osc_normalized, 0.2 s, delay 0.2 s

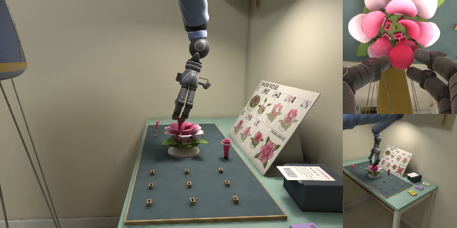R 712 -106 962, -35 -7 -93, -16 -98 13, 29, tips 0 -26 177, 15 30 178, -15 21 176. Base. Camera 435 -926 1174, 28 93 -23, 96 -29 -2

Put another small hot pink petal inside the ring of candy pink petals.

[0.001, 0.000, -0.039, 0.000, 0.000, 0.000, 0.81, 0.000, 0.000, 0.000, 0.000, 0.000, 0.000, 0.000, 0.000, 0.000, 0.000, 0.000, 0.000]
